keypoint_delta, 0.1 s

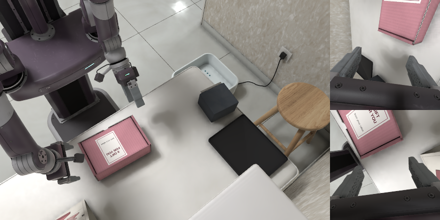R -283 900 293, 17 95 28, 29 22 -93, 94. L -86 887 524, 36 72 -60, -38 70 61, 94. Base. Camera 1754, 2 88 48, 100 -2 0

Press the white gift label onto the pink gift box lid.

R500500500498499505501501497 L510496508501502502504495498 B500500500
